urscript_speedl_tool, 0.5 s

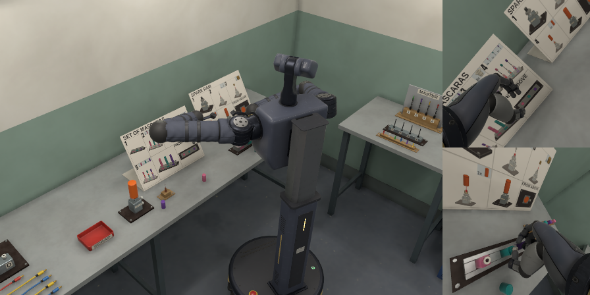R 152 1401 2084, 0 100 0, 0 0 100, 8, tips 18 31 106, 18 64 108, 7 44 74, -10 40 66, -21 39 59. L -151 1325 1889, 1 100 0, 45 0 -89, 31, tips 15 -24 125, 24 -70 125, 7 -70 125, -10 -41 66, -22 -39 60. Base. Camera 1494, 0 59 81, 100 0 0

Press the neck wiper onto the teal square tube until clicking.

speedl(in_tool([-0.004, 0.000, -0.032, 0.03, 0.56, 0.00]), a=5) # right
rq_move(223) # right
set_thumb([0.000, -0.005, 0.000]) # right
set_index([0.000, 0.004, 0.000]) # right
set_middle([0.000, 0.000, 0.000]) # right
set_ring([0.000, 0.000, 0.000]) # right
set_little([0.000, 0.000, 0.000]) # right
speedl(in_tool([0.000, 0.000, 0.000, 0.00, 0.00, 0.00]), a=5) # left
rq_move(173) # left
set_thumb([0.000, 0.000, 0.000]) # left
set_index([0.000, 0.000, 0.000]) # left
set_middle([0.000, 0.000, 0.000]) # left
set_ring([0.000, 0.000, 0.000]) # left
set_little([0.000, 0.000, 0.000]) # left
set_base([0.000, 0.000, 0.000])
